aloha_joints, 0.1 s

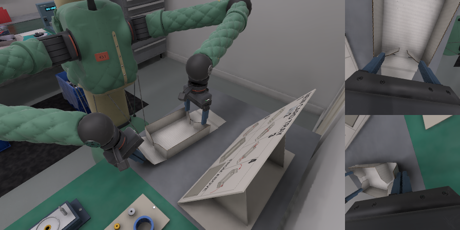R joints 108 54 -110 109 -67 57 -132, 757 -190 46, 8 47 -88, 1 -88 -47, 3. L joints 108 37 -106 109 102 -81 -23, 720 87 62, 0 0 -100, -100 4 0, 91. Torso joints 462. Base. Camera 1145 -350 585, -60 46 -66, 61 79 -2
[1.892, 0.645, -1.844, 1.910, 1.779, -1.414, -0.397, 0.83, 1.877, 0.938, -1.915, 1.904, -1.173, 0.994, -2.306, 0.03, 0.462, 0.000, 0.000, 0.000]

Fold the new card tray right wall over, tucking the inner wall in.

[1.883, 0.646, -1.850, 1.910, 1.774, -1.408, -0.397, 0.84, 1.899, 0.941, -1.908, 1.934, -1.233, 0.962, -2.273, 0.39, 0.461, 0.000, 0.000, 0.000]
